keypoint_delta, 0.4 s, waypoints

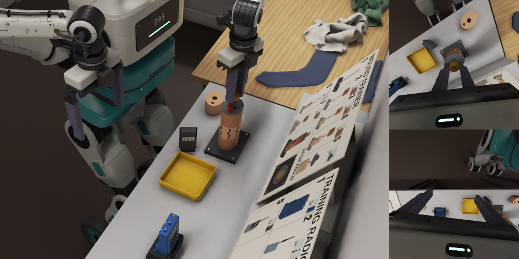R -188 801 810, 0 100 0, 56 0 83, 128. L 153 865 982, 0 100 0, 71 0 70, 29. Base. Camera 1071, 3 72 70, 100 -5 0

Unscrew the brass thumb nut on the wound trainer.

R500500500 L500500501463500485537500514 B500500500
